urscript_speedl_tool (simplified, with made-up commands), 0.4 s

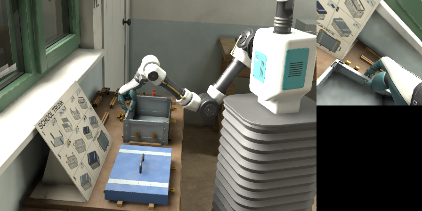R -104 632 1482, 7 100 -1, -99 7 14, 6, tips 14 34 125, 24 55 127, 6 56 125, -9 38 59, -21 39 54. Base. Camera 765, 2 38 92, 100 -4 0

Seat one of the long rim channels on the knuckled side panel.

speedl(in_tool([0.002, -0.002, -0.022, 0.00, 0.00, 0.00]), a=5)
rq_move(198)
set_thumb([0.002, -0.010, -0.001])
set_index([0.000, 0.022, -0.001])
set_middle([0.000, 0.020, 0.000])
set_ring([0.000, 0.000, 0.008])
set_little([0.001, -0.004, 0.008])
set_base([0.000, 0.000, 0.000])
